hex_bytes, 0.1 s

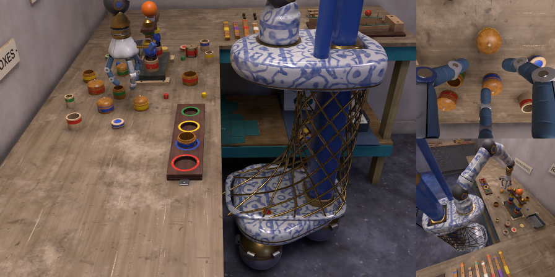R -268 582 1223, 1 100 0, -52 0 -85, 55, tips 0 -36 146, 31 18 146, -31 18 146. Base. Camera 1517, -1 55 83, 100 2 0

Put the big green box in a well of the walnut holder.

7017A684F8008008009C5800800800800800800800800800800800800
